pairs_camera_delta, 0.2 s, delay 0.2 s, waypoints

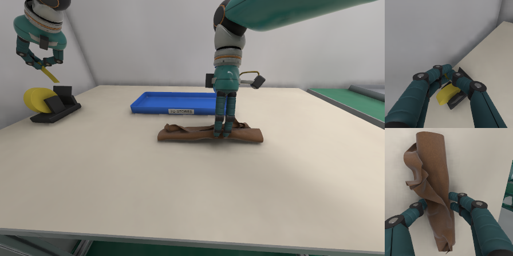R 73 5 327, -3 96 26, -9 26 -96, 40, tips 0 -50 145, 12 7 147, -12 9 148. L -475 -204 400, -73 39 56, 60 -2 80, 0, tips 0 4 146, 12 -3 147, -12 -4 148. Base. Head 26 34. Camera 223, 0 -83 -56

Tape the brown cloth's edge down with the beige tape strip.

R: position x=-1 y=-1 z=-1 rotation rx=+0.4 ry=-0.1 rz=-0.2 grip=-15 thumb thumb_x=+0 thumb_y=+28 thumb_z=-3 index index_x=+0 index_y=-19 index_z=-10 middle middle_x=+0 middle_y=-20 middle_z=-10 | L: position x=+45 y=-37 z=+21 rotation rx=-2.6 ry=+13.7 rz=+10.8 thumb thumb_x=+0 thumb_y=-9 thumb_z=-4 index index_x=+0 index_y=+6 index_z=-3 middle middle_x=+0 middle_y=+8 middle_z=-4 | base forward=+0 left=+0 turn_left=+0.0
